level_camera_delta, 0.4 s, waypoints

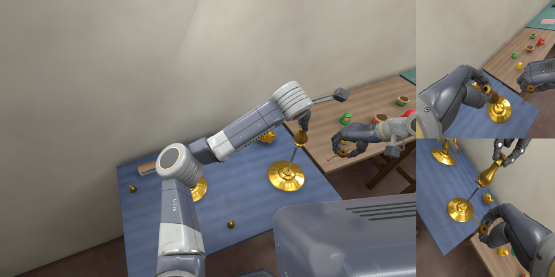R 404 638 439, 0 100 0, -73 0 68, 21, tips 14 29 124, 24 64 125, 6 65 126, -10 43 56, -22 42 51. L 257 528 472, 35 94 -6, -14 -1 -99, 13, tips 15 -33 124, 24 -60 125, 5 -62 125, -10 -43 55, -22 -42 51. Base. Camera 842, -6 77 64, 100 8 0

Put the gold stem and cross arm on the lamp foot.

R500500500500500500485t501527490i498486495m500484493r500499500l500500500 L501625497504500505487t502473489i497515494m500515492r500500500l501501501 B500500500
